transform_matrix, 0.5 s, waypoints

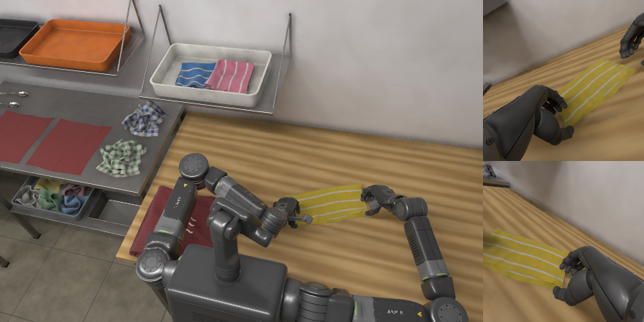R 517 -339 57, 1 35 -94, 95 29 12, 37, tips 15 21 124, 21 73 125, 4 73 125, -12 73 122, -28 75 109. L 418 -113 56, 13 -24 -96, -98 -14 -10, 38, tips 15 -21 124, 21 -73 125, 4 -73 125, -13 -74 122, -28 -76 109. Base. Camera -302 -249 1293, 58 24 -78, 27 -96 -10
right matrix: -0.317 0.949 0.006 0.517 0.890 0.295 0.348 -0.339 0.329 0.116 -0.937 0.057; gripper: 0.037; thumb: 0.015 0.021 0.124; index: 0.021 0.073 0.125; middle: 0.004 0.073 0.125; ring: -0.012 0.073 0.122; little: -0.028 0.075 0.109
left matrix: 0.113 -0.985 0.132 0.418 -0.960 -0.142 -0.241 -0.113 0.257 -0.100 -0.961 0.056; gripper: 0.038; thumb: 0.015 -0.021 0.124; index: 0.021 -0.073 0.125; middle: 0.004 -0.073 0.125; ring: -0.013 -0.074 0.122; little: -0.028 -0.076 0.109
base: 0.000 0.000 0.000

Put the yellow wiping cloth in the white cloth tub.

right matrix: -0.040 0.996 0.081 0.526 0.958 0.015 0.285 -0.333 0.282 0.089 -0.955 0.085; gripper: 0.048; thumb: 0.015 0.015 0.124; index: 0.021 0.078 0.125; middle: 0.004 0.078 0.125; ring: -0.012 0.079 0.122; little: -0.028 0.081 0.109
left matrix: -0.218 -0.976 0.025 0.455 -0.934 0.201 -0.297 -0.115 0.284 -0.088 -0.955 0.085; gripper: 0.048; thumb: 0.015 -0.015 0.124; index: 0.021 -0.079 0.125; middle: 0.004 -0.078 0.125; ring: -0.013 -0.079 0.122; little: -0.028 -0.081 0.109
